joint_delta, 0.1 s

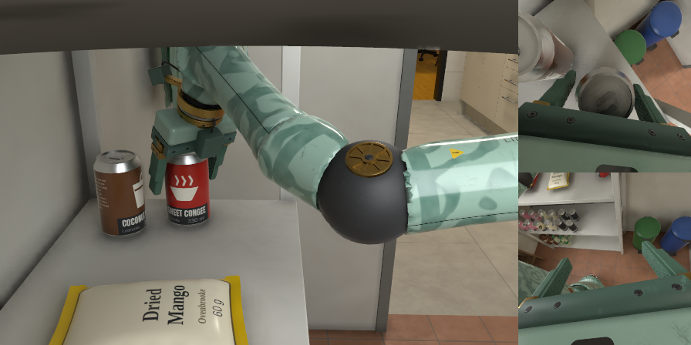R joints 88 36 -28 137 -124 116 -4, 372 -79 261, 33 67 -67, 89 -46 -3, 110. L joints 84 48 -51 71 -147 102 -22, 672 409 68, 41 -3 -91, -8 -100 -1, 85. Torso joints 249. Camera 75 818 361, 68 -64 -37, -69 -73 0

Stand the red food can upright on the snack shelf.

L498500500503497497503460
